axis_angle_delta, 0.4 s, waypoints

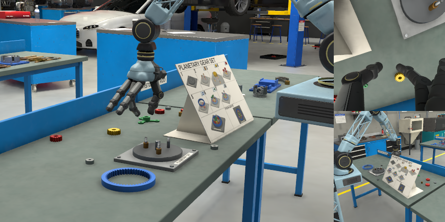R 676 181 964, 1 2 -100, 28 96 2, 35, tips 0 -30 176, 30 125 157, 0 28 178, -30 125 157. Camera -345 1546 1351, 55 -81 -22, -82 -57 3

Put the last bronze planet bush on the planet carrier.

position: 5.3 -10.7 0.1; rotation: -0.05 -0.03 -1.00 6.9; gripper: 3.6; thumb: 0.0 0.0 0.0; index: 0.0 0.0 0.0; middle: 0.0 0.0 0.0; ring: 0.0 0.0 0.0
